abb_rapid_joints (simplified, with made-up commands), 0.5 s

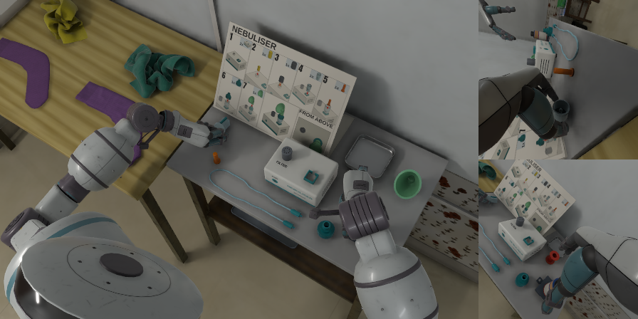R joints 72 35 -50 122 47 -86 31, 638 -13 1001, 0 0 -100, 82 58 0, 119, tips 21 -14 152, 30 130 154, 6 130 155. L joints 6 41 20 107 85 -55 -105, 593 498 814, 70 12 -71, -23 97 -7, 35, tips 21 -19 153, 21 -96 154, 9 -54 92. Torso joints 479. Base. Camera 170 -289 2220, 26 41 -88, 74 -66 -9
T_ROB_R: MoveAbsJ [72.5,34.6,-50.2,121.7,46.8,-85.5,30.6], v10, fine, tool0;
T_ROB_R: g_MoveTo 119.0;
T_ROB_R: Set_thumb [21.3,-13.6,151.9];
T_ROB_R: Set_index [29.9,129.6,153.6];
T_ROB_R: Set_middle [5.8,130.3,154.5];
T_ROB_L: MoveAbsJ [6.0,40.8,20.5,106.5,85.3,-54.9,-105.4], v10, fine, tool0;
T_ROB_L: g_MoveTo 35.3;
T_ROB_L: Set_thumb [21.4,-19.4,152.9];
T_ROB_L: Set_index [21.3,-96.0,154.5];
T_ROB_L: Set_middle [8.9,-54.2,92.4];
Set_torso [479.2];
Set_base [0.0,0.0,0.0];

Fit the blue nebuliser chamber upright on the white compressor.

T_ROB_L: MoveAbsJ [6.0,40.7,20.3,106.3,85.2,-54.8,-105.7], v10, fine, tool0;
T_ROB_L: g_MoveTo 27.1;
T_ROB_L: Set_thumb [21.4,-25.4,152.9];
T_ROB_L: Set_index [22.3,-91.0,154.5];
T_ROB_L: Set_middle [8.8,-54.4,91.6];
Set_base [0.1,0.1,0.0];
